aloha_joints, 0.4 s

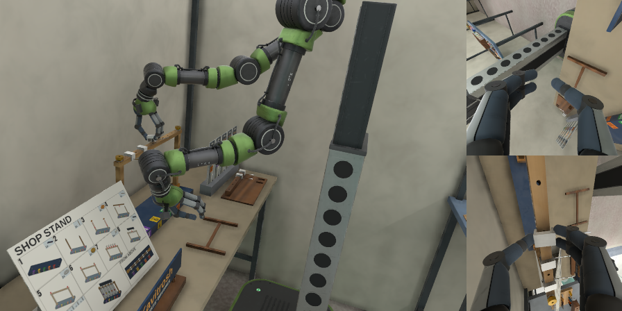R joints -38 47 42 -17 -71 -142, 601 170 345, -25 -6 -97, -97 -3 25, 28, tips 0 -22 145, 12 23 147, -12 23 146. L joints 47 6 78 19 -102 151, 279 405 216, -61 -51 -61, 74 -8 -66, 22, tips 0 20 145, 12 -19 147, -12 -19 146. Torso joints 823. Base. Camera -123 1290 794, 30 -88 -36, -93 -36 10
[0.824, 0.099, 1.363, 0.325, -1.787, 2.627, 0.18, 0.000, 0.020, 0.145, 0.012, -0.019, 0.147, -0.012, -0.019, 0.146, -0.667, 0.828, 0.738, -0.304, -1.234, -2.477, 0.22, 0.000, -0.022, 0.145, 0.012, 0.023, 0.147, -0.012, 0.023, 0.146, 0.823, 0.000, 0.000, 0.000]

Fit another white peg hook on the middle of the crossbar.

[0.824, 0.099, 1.363, 0.325, -1.787, 2.627, 0.17, 0.000, 0.020, 0.145, 0.012, -0.019, 0.147, -0.012, -0.019, 0.146, -0.666, 0.824, 0.739, -0.304, -1.231, -2.477, 0.11, 0.000, -0.014, 0.142, 0.012, 0.015, 0.145, -0.012, 0.018, 0.145, 0.823, 0.000, 0.000, 0.000]
